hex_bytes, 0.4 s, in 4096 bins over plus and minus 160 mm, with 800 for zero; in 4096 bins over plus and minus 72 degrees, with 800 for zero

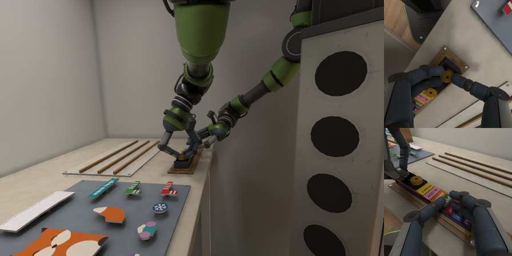R -3 185 697, -85 42 -31, -41 -17 90, 7, tips 0 -13 146, 12 11 147, -12 12 147. L -36 185 557, 4 100 1, -90 4 -43, 13, tips 0 14 127, 12 -15 131, -12 -17 132. Base. Camera 218, -1 17 99, 100 3 0

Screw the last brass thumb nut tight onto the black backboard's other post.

800800800800800800F588008008008008008008008008007F78017FF7FC831B1CFFF800800800800800800800800800800800800
